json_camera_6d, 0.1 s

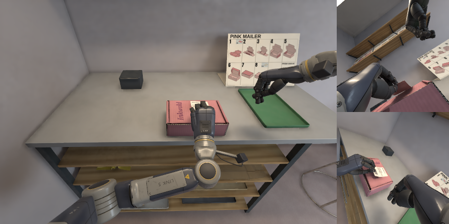R 301 -40 503, -15 73 66, -59 -61 54, 0, tips 13 65 114, 20 43 122, 5 40 120, -13 51 122, -28 53 109. L 135 -5 566, 8 -31 95, 1 95 32, 0, tips 15 -42 123, 22 -51 125, 4 -53 123, -12 -47 120, -27 -50 109. Base. Head -1 38. Camera 1304, 0 -78 -62
{"right": {"position": [0.301, -0.040, 0.503], "rotation": [-0.794, 0.308, -0.524, -0.588, -0.606, 0.535], "gripper": 0.000, "thumb": [0.013, 0.065, 0.114], "index": [0.020, 0.043, 0.122], "middle": [0.005, 0.040, 0.120], "ring": [-0.013, 0.051, 0.122], "little": [-0.028, 0.053, 0.109]}, "left": {"position": [0.135, -0.005, 0.566], "rotation": [0.997, 0.020, -0.081, 0.006, 0.949, 0.315], "gripper": 0.000, "thumb": [0.015, -0.042, 0.123], "index": [0.022, -0.051, 0.125], "middle": [0.004, -0.053, 0.123], "ring": [-0.012, -0.047, 0.120], "little": [-0.027, -0.050, 0.109]}, "base": [0.000, 0.000, 0.000], "head": [-0.026, 0.671]}

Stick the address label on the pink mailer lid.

{"right": {"position": [0.301, -0.040, 0.503], "rotation": [-0.794, 0.308, -0.524, -0.588, -0.606, 0.535], "gripper": 0.000, "thumb": [0.018, 0.074, 0.108], "index": [0.019, 0.032, 0.117], "middle": [0.005, 0.041, 0.121], "ring": [-0.013, 0.051, 0.122], "little": [-0.028, 0.053, 0.109]}, "left": {"position": [0.140, -0.003, 0.564], "rotation": [0.999, 0.007, -0.035, 0.004, 0.949, 0.314], "gripper": 0.000, "thumb": [0.018, -0.064, 0.113], "index": [0.019, -0.032, 0.116], "middle": [0.005, -0.045, 0.119], "ring": [-0.012, -0.047, 0.120], "little": [-0.027, -0.050, 0.109]}, "base": [0.000, 0.000, 0.000], "head": [-0.026, 0.672]}
